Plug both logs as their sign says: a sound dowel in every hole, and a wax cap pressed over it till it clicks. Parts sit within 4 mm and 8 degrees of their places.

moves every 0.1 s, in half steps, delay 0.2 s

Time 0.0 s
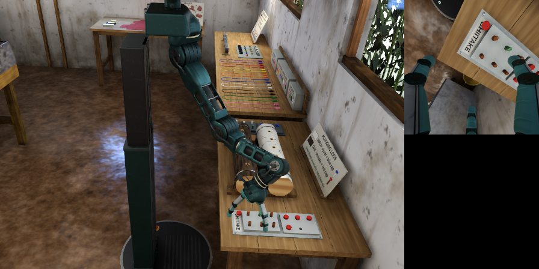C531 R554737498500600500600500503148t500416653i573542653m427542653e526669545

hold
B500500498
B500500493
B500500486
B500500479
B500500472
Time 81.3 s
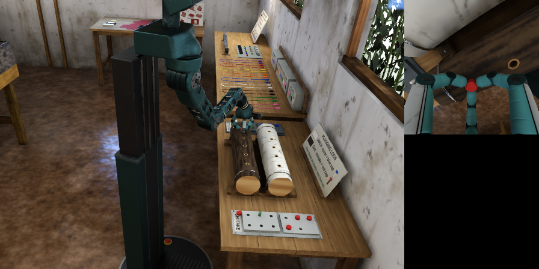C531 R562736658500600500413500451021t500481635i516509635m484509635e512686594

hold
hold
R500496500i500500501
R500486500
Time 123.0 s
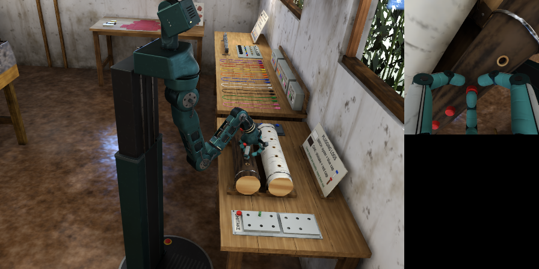C531 R564735595501600502401501487024t500478636i519511636m485509629e504719562

R496456500
R496456504m494504503
R498468502m505497494
R500484500m508495491
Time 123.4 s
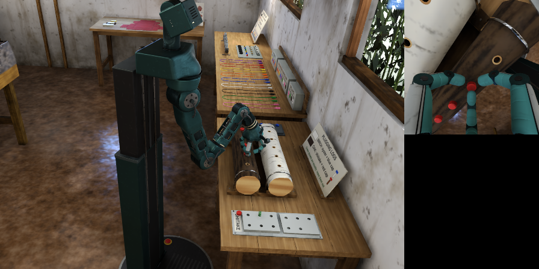C531 R564729594500600501401500487034t500478636i519511636m473516645e507717565

Rm507496492
Rm504498496
R500500500
Rt500498501i502501502m500500501
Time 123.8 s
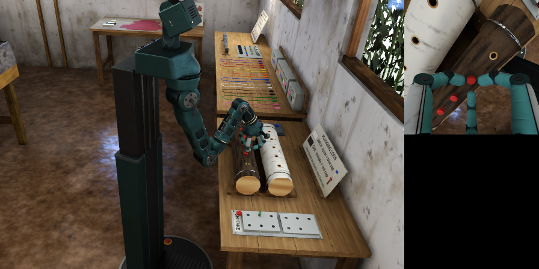C531 R564724594500600500401500487029t500477636i519511636m479512638e510716567

Rt500488509i511506510m491505509
Rt500469516i529517517m472516517
Rt500451515i540523515m460523515
Rt500454507i543525506m457525506
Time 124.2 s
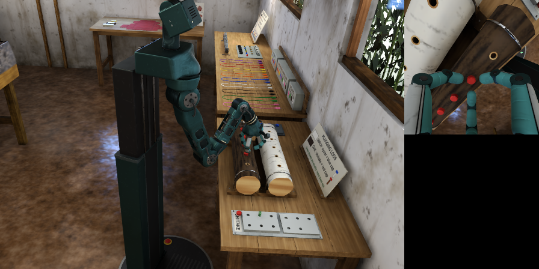C531 R564724594500600500401500487042t500470642i525514643m475514642e510716567

Rt500469499
Rt500486498
hold
hold
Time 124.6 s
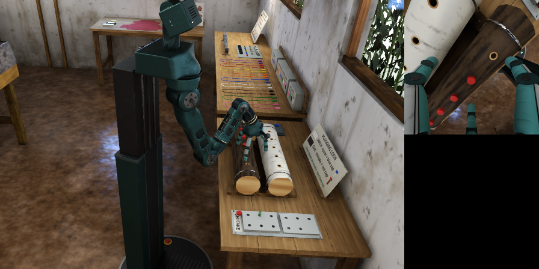C531 R564724594500600500401500487147t500418653i571541653m429541653e510716567

hold
R498494490500502500500t500509500i496498500m504498500
R495488480500504500500t500513500i491495500m508495500
R491490468500508500500i491495500m510494500
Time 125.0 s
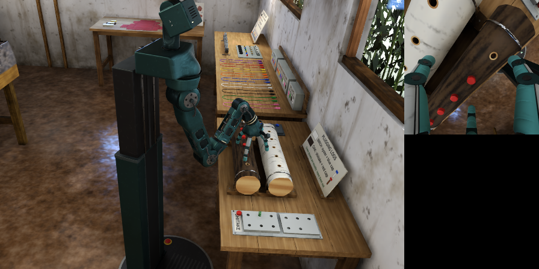C531 R564724594500600500401500487148t500416653i573542653m427542653e510716567

R491498460500512502500t500508499i491495499m509495499
R505500458500514502500i491495499m509495499
R521500463498514500500t500504500i491495500m509495500
R533500469498512500500t500505500i490494500m511494500
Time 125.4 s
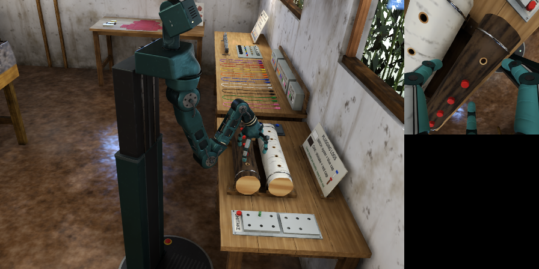C531 R563723586500600500400500494124t500430653i561535653m439535653e510716565

R535502473500512500500t500507500i490494500m511494500
R525500469500514500500t500508500i490494500m510494500
R515500458500516500500t500508500i490494500m510494500
R509500454500518498500t500508500i490494500m510494500
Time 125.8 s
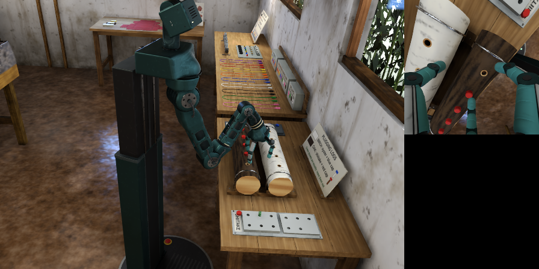C531 R569723580500600500400500504100t500437652i549528653m452528652e513716563

R507500452498518498500t500508500i490494500m510494500
R507500452498518500500t500508500i490494500m510494500
R505500452500518500500t500510500i489494500m510494500
R505500454500518500500t500512500i489494500m510494500
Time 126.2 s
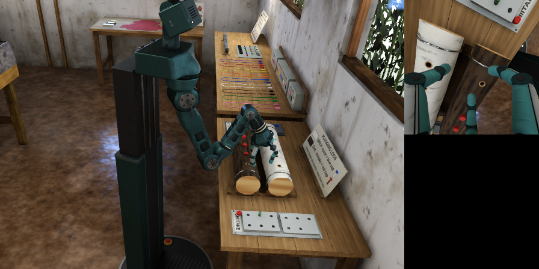C531 R571723570500600500401500517076t500447652i537522653m463521652e514716560

R503500454500518500500t500512500i490494500m510494500
R501500452500518500500t500512500i495497500m504497500
R499500452498518500500t500512500i496498500m504498500
R497500452498520500500t500503500
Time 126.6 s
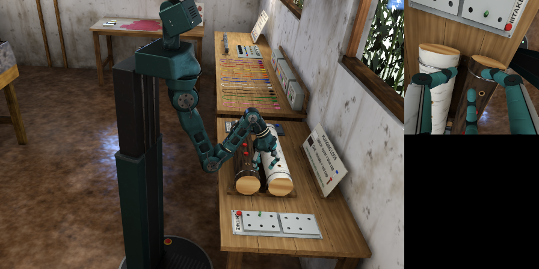C531 R572723560500600500405500530048t500461653i525515653m475514653e515716556

R497500454500522500500t500503499i492496498m508496498
R495500452500522500500t500502500i499500500m501500500
R493498452500520500500t500503499i498499499m502499499
R491500454498520500500t500507498i493496497m507496497
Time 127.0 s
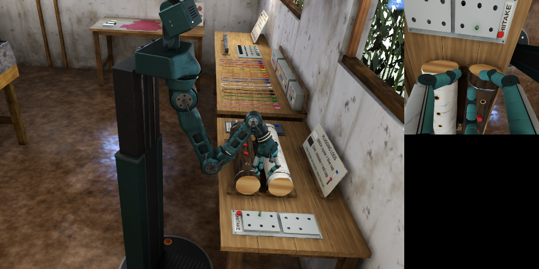C531 R572723550500600500410500544036t500469652i520512652m480512652e515716553

R491500454498522500500t500503500i502501500m498501500
R489500454500524500500t500502500i498499499m502499499
R489500454500524500500t500500501i505503502m495503502
R487506456500524502500t500500501
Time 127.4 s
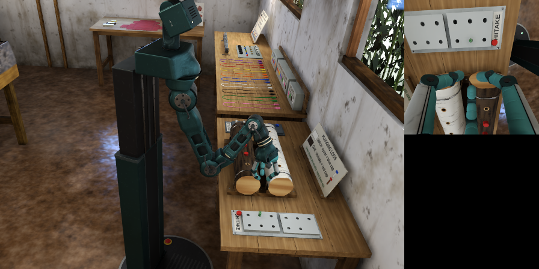C531 R570723539500600500419500558029t500474651i518511651m482511651e514716550

R485512458500522502500
R479518463498522500500
R475524469498520500500
R471528477500518500500
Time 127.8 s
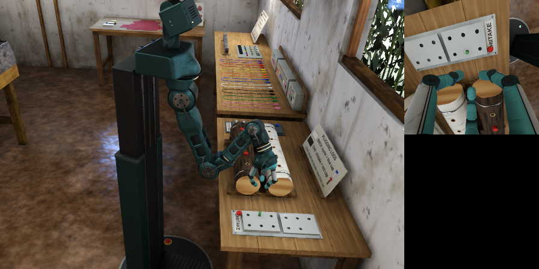C531 R567724530500600501430499571034t500474652i522513652m478513652e513717547

R468530485500518500500
R466532491498516500500
R468532495498514500500
R468534499500514500500
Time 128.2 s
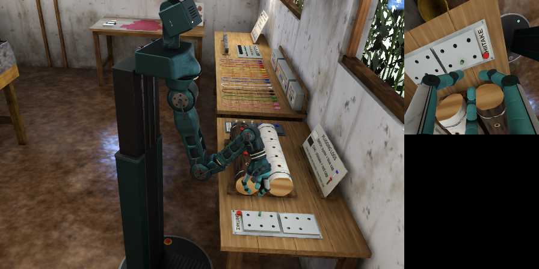C531 R561730525500600500441500580035t500474653i522513652m478513652e506719546

R468534499500514500500
R468536501500512500500
R470536503500512500500
R470536507500512500500
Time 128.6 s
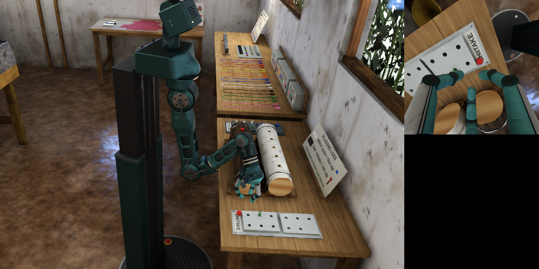C531 R554738525500600500449500586035t500474653i522513652m478513652e495721547

R472536507500512500500
R476540507500510500500
R480542505500510500500
R488540502500508500500
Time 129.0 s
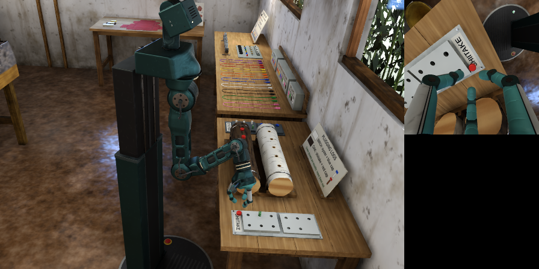C531 R548746526500600500457500590035t500474653i522513652m478513652e485722549

R494536502500506500500
R498522502
hold
hold
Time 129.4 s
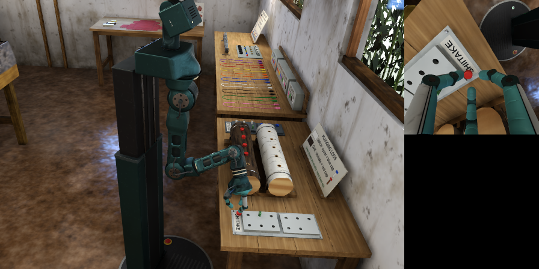C531 R545754527500600500462500592035t500474653i522513652m478513652e479722550

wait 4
R500508500
R500518500
R500526500
R500528500
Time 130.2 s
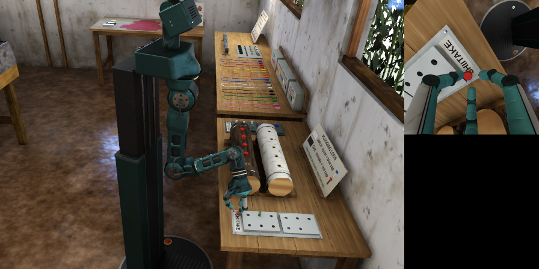C531 R545755527500600500462500592035t500474653i522513652m478513652e478722550

R500524500
R500518500
hold
hold
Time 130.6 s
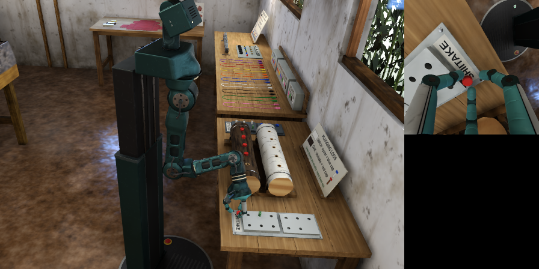C531 R545761527500600500462500592035t500474653i522513652m478513652e476721550

R500500500
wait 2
Rt500505500i496498500m504498500
hold
Rt500505500i496498500m504498500
Rt500503499i496498499m504498499
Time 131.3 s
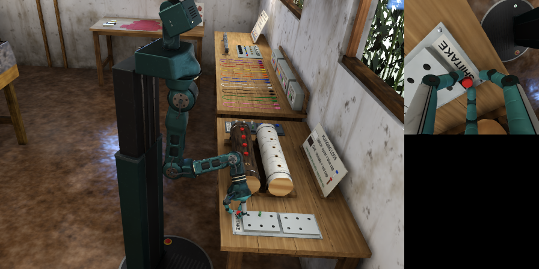C531 R545761527500600500462500592033t500475653i522512652m479512652e476721550

Rt500506497i492495496m508495496
Rt500507497i492495496m508495496
R498498500
R496498500
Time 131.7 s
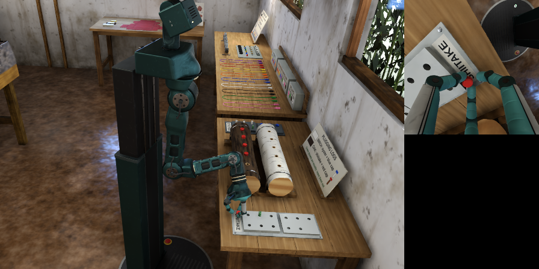C531 R545761527500600500462500592022t500480652i516509651m483510652e476721550

R494498500
R490498502
R490500502
R494502500
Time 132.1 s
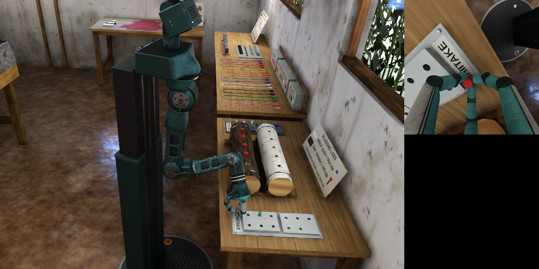C531 R545761527500600500462500592017t500481652i510506649m483510651e475721550

R498504500
hold
hold
hold
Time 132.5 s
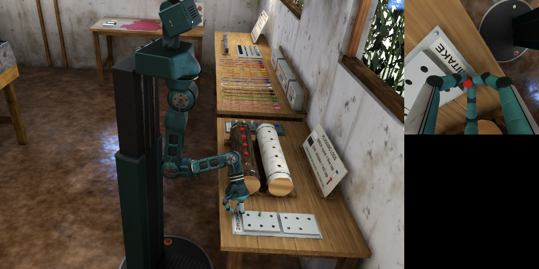C531 R543761527500600500462500592017t500481652i510506649m483510651e473721550

Rt500503499m503498499
Rt500499500m501500500
Ri501501500m499500500
Rt500498500i502501500m499501500
Rt500498500i503502501m498501500
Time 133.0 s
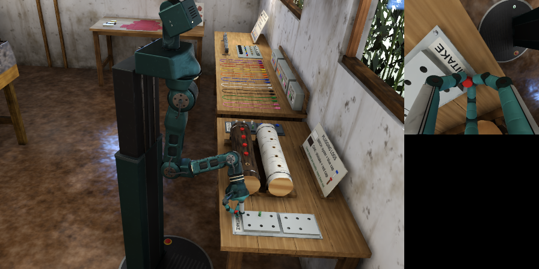C531 R543762527500600500462500592018t500479652i510506648m482510652e473721550

Rt500498500m497501500
Rt500498500i504502501
Rt500498500i507504502m498501500
Rt500498500i508504502m498501500
